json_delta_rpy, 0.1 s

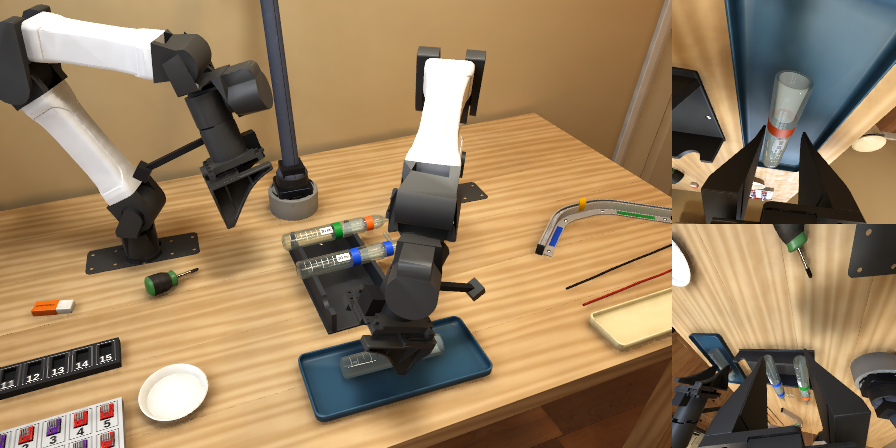R 173 -147 124, 25 24 -94, -96 -6 -27, 50. L 445 44 25, 0 -35 -94, 100 1 -1, 46. Camera 895 -179 617, -77 23 -59, 29 96 -1

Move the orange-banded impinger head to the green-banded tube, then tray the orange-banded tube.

{"left": {"position": {"x": -0.5, "y": 0.5, "z": 11.7}}}
